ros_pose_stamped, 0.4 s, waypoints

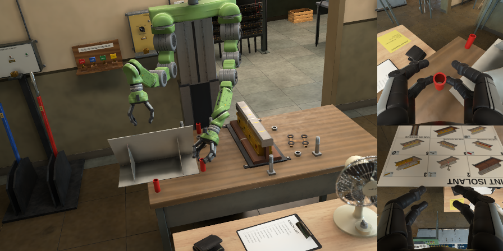R 596 -396 325, 31 -1 -95, 0 100 -1, 54, tips 18 -35 147, 18 35 147, -18 35 147, -18 -35 147. L 695 -148 112, 58 -58 -57, -71 -71 0, 44, tips 19 30 146, 18 -30 146, -18 -19 145, -18 18 144. Base. Camera 2118 -329 1099, -87 9 -48, 16 98 -12
right_pose: {position: {x: 0.5963, y: -0.3964, z: 0.3246}, orientation: {x: 0.001, y: 0.988, z: -0.003, w: 0.156}}
right_gripper: {position: 0.0543}
right_thumb: {thumb_x: 0.0185, thumb_y: -0.0349, thumb_z: 0.1466}
right_index: {index_x: 0.0184, index_y: 0.0354, index_z: 0.1466}
right_middle: {middle_x: -0.0184, middle_y: 0.0352, middle_z: 0.1471}
right_ring: {ring_x: -0.0184, ring_y: -0.0352, ring_z: 0.1470}
left_pose: {position: {x: 0.6952, y: -0.1484, z: 0.1120}, orientation: {x: 0.818, y: -0.340, z: 0.429, w: 0.176}}
left_gripper: {position: 0.0438}
left_thumb: {thumb_x: 0.0185, thumb_y: 0.0299, thumb_z: 0.1464}
left_index: {index_x: 0.0184, index_y: -0.0299, index_z: 0.1464}
left_middle: {middle_x: -0.0184, middle_y: -0.0190, middle_z: 0.1445}
left_ring: {ring_x: -0.0184, ring_y: 0.0184, ring_z: 0.1443}
base: {forward: 0.0000, left: 0.0000, turn_left: 0.000}

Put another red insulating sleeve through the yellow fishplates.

right_pose: {position: {x: 0.5961, y: -0.3973, z: 0.3240}, orientation: {x: 0.001, y: 0.988, z: -0.002, w: 0.155}}
right_gripper: {position: 0.0542}
right_thumb: {thumb_x: 0.0185, thumb_y: -0.0351, thumb_z: 0.1466}
right_index: {index_x: 0.0184, index_y: 0.0353, index_z: 0.1465}
right_middle: {middle_x: -0.0184, middle_y: 0.0354, middle_z: 0.1471}
right_ring: {ring_x: -0.0184, ring_y: -0.0350, ring_z: 0.1465}
left_pose: {position: {x: 0.6789, y: -0.1015, z: 0.1776}, orientation: {x: 0.754, y: -0.488, z: 0.426, w: 0.112}}
left_gripper: {position: 0.0437}
left_thumb: {thumb_x: 0.0185, thumb_y: 0.0300, thumb_z: 0.1464}
left_index: {index_x: 0.0184, index_y: -0.0302, index_z: 0.1465}
left_middle: {middle_x: -0.0184, middle_y: -0.0013, middle_z: 0.1368}
left_ring: {ring_x: -0.0184, ring_y: 0.0010, ring_z: 0.1368}
base: {forward: -0.0001, left: 0.0003, turn_left: 0.000}
